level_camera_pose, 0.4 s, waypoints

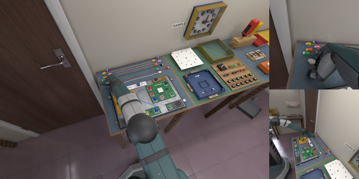R -188 760 513, -48 87 9, 17 0 98, 10, tips 17 29 106, 18 65 108, 6 43 74. Base. Head 77 58. Camera 743, 0 85 52, 100 0 0
R453690378452587509517500598010t500500500i500500500m500500500 B500500500 E500500

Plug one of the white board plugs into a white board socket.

R453691378452587509517500598000t500505501i501491500m500500499 E499500
